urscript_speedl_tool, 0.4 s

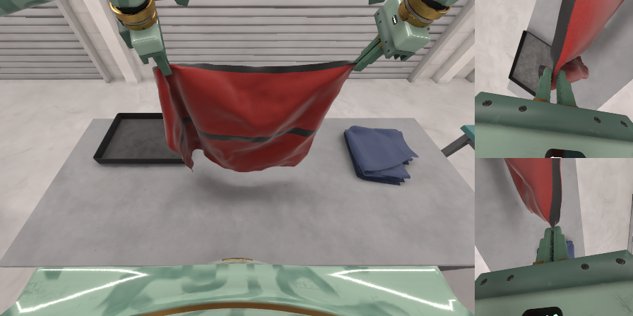R 296 232 446, -17 92 34, -2 -35 94, 3. L -174 236 441, 0 94 35, 26 34 -90, 11. Base. Head 0 54. Camera 1553, 0 81 58, 100 0 0

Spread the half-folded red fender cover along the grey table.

speedl(in_tool([-0.042, -0.055, 0.055, 0.05, 0.00, 0.01]), a=5) # right
rq_move(255) # right
speedl(in_tool([0.018, 0.068, 0.077, -0.07, 0.05, 0.01]), a=5) # left
rq_move(243) # left
set_base([0.000, 0.000, 0.000])
set_head([0.00, 0.00])
